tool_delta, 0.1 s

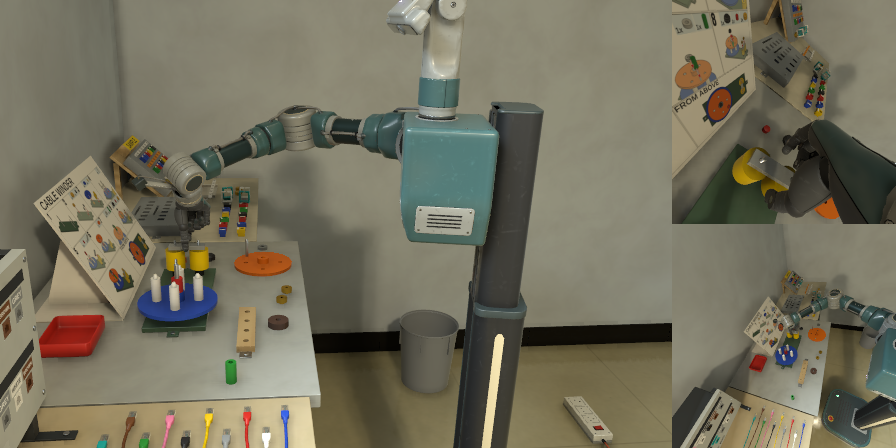R -347 536 1408, -1 100 -1, -10 1 99, 34, tips 15 13 124, 15 80 125, 6 43 74, -10 40 66, -22 40 59. Base. Camera 1456, 1 32 95, 100 -3 0

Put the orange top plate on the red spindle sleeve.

R500500484500501487500t500500500i500500500m500500500l500500500 B500500500
